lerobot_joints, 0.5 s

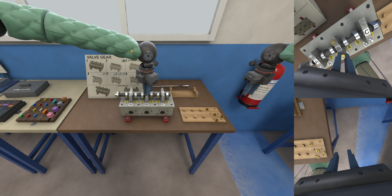R joints -23 115 13 110 108 -71 17, 653 -563 152, 0 0 -100, 14 -99 0, 28. L joints 116 28 -111 116 -73 73 36, 640 -2 165, 0 0 -100, -71 -70 0, 12. Torso joints 562. Base. Head 0 39. Camera 147 -5 531, 77 0 -64, 0 -100 0
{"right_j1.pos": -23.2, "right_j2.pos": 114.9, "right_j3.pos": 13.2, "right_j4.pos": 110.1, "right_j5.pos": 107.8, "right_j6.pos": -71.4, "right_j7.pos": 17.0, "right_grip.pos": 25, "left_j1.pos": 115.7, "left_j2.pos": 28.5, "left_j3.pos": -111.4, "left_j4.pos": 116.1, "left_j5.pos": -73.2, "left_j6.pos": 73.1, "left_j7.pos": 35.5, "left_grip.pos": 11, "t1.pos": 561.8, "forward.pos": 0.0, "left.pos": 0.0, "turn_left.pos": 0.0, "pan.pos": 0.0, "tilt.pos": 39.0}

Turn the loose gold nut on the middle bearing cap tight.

{"right_j1.pos": -23.2, "right_j2.pos": 114.9, "right_j3.pos": 13.2, "right_j4.pos": 110.1, "right_j5.pos": 107.7, "right_j6.pos": -71.4, "right_j7.pos": 17.0, "right_grip.pos": 25, "left_j1.pos": 111.1, "left_j2.pos": 29.9, "left_j3.pos": -106.2, "left_j4.pos": 116.1, "left_j5.pos": -76.0, "left_j6.pos": 77.4, "left_j7.pos": -25.1, "left_grip.pos": 0, "t1.pos": 562.0, "forward.pos": 0.0, "left.pos": 0.0, "turn_left.pos": 0.0, "pan.pos": 0.0, "tilt.pos": 39.1}
